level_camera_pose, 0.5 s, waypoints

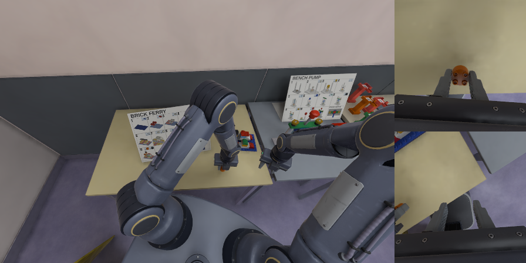R 327 675 281, 0 100 0, 90 0 -44, 46. L 138 771 325, 0 100 0, 100 0 -6, 30. Base. Camera 827, 0 80 59, 100 0 0
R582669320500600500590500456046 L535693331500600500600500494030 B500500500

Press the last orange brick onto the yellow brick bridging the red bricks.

L553672373500600500600500494021
